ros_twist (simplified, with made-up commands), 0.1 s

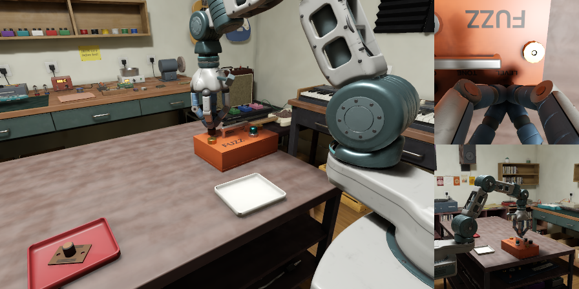R 634 30 983, 0 0 -100, 69 72 0, 3, tips 0 -11 157, 11 0 158, 0 11 159, -12 0 157. Base. Camera 29 404 1222, 77 -50 -41, -55 -83 -3

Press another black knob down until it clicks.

twist: {linear: {x: 0.004, y: -0.040, z: 0.016}, angular: {x: 0.00, y: 0.00, z: 0.00}}
gripper: {position: 0.000}
thumb: {thumb_x: 0.000, thumb_y: 0.000, thumb_z: 0.000}
index: {index_x: 0.000, index_y: 0.000, index_z: 0.000}
middle: {middle_x: 0.000, middle_y: 0.000, middle_z: 0.000}
ring: {ring_x: 0.000, ring_y: 0.000, ring_z: 0.000}
cmd_vel: {linear: {x: 0.000, y: 0.000}, angular: {z: 0.00}}
